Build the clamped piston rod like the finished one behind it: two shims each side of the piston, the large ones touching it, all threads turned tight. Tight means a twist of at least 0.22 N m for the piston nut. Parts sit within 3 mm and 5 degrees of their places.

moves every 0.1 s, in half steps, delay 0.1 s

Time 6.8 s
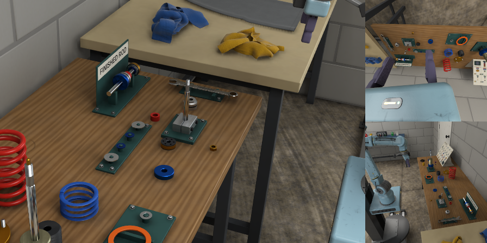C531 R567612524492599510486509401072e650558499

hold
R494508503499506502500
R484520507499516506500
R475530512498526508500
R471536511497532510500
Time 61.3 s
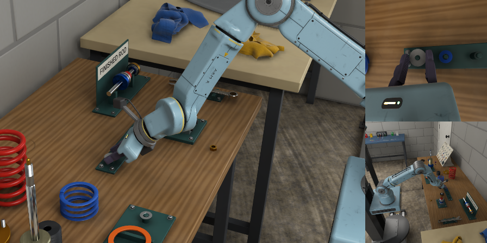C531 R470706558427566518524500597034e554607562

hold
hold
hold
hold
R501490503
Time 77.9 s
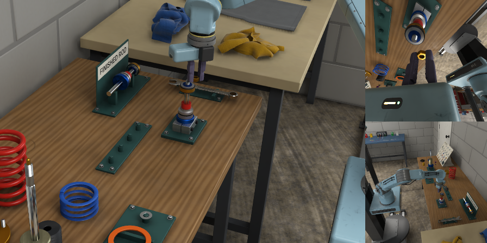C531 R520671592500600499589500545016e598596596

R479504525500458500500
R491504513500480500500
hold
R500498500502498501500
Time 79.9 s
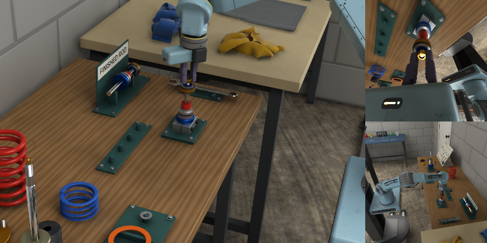C531 R517675596500600499595500530016e593595593

R497502494502604501500
R496502495502604501500
R493500496500604500500
R493500496500606500500
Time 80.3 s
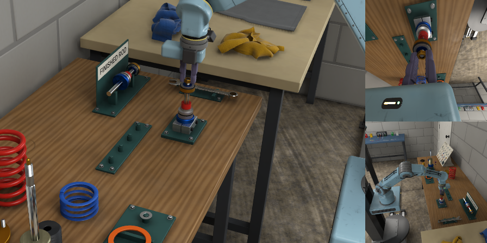C531 R517675595500600499588500453016e588588583

R492500498502606501500
R489500499500608500500
R490500501500608500500
R489500503502610501500
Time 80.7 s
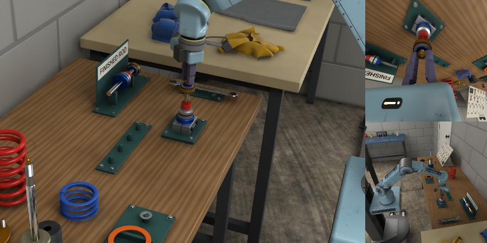C531 R515675594500600499537499407016e586586578

R489500503502612501500
R490500506502612501500
R491498509500612500500
R491498509500610500500
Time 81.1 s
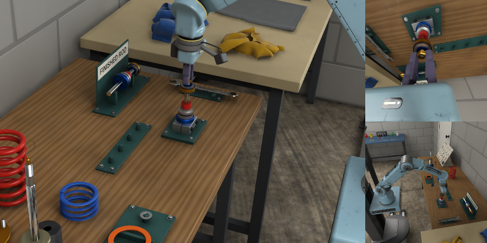C531 R514675594500600500455500411016e581584571

R492498510502612501500
R494498511502616501500e485498478
R496498511502616501500
R499498511502618501500
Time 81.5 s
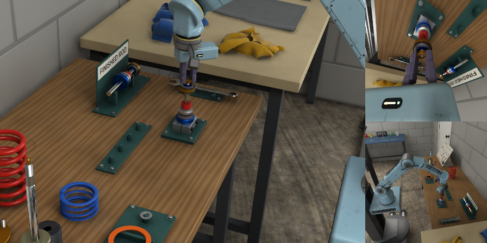C531 R513675595500600500403500475016e577584566

R500498512502618501500
R501498510500614500500
R504498509500618500500
R505498507502618501500
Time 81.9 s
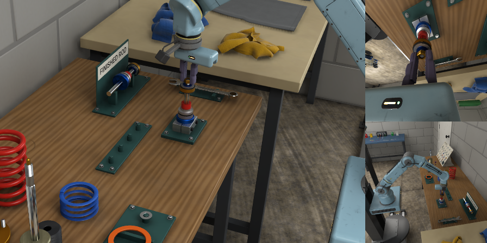C531 R513675597500600500419501559016e573583560

R506498506502616501500e488498473
R507498504500616500500
R506498501500616500500
R505498498502616501500
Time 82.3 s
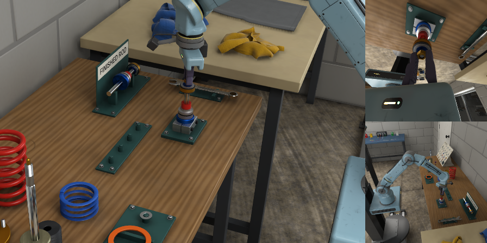C531 R515675598501600499494501600016e570583554

R504498497502602501500
R504498497502582501500
R501498498502550501500
hold
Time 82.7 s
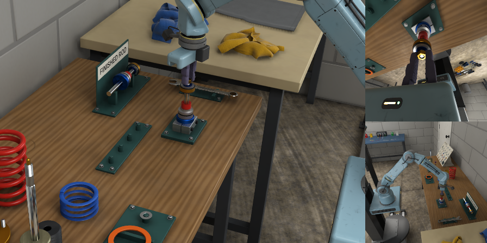C531 R516675597501600500564500577016e566584547

hold
R497498501500500500510
hold
hold
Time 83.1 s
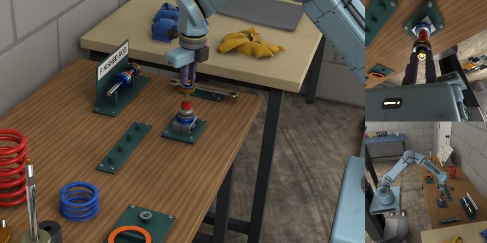C531 R516675597501600500571500571019e565584546

hold
R498500499499496502500
R501498503500474500500
R501498507500446500500e516494525
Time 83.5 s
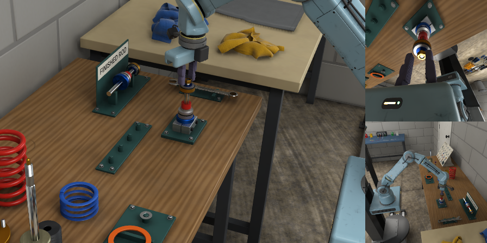C531 R516675597500600500570500571026e566584546

R497498510500418500500
R492498510500396500500
R489498503500388500500
R488500500500386500500
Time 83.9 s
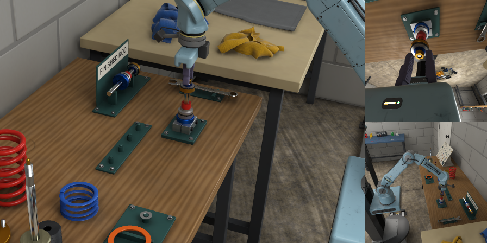C531 R515675599500600500519500598026e569584552

R488500498500384500500
R489500494501384498500
R490500492501384498500e517502532
R491500491500384500500
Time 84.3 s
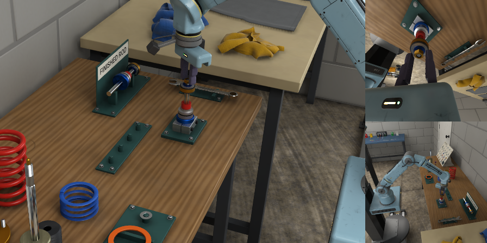C531 R513675599500600500437500577026e572584558

R494500490500384500500
R496500486500384500500
R500500488501384498500
R504500489501382498500
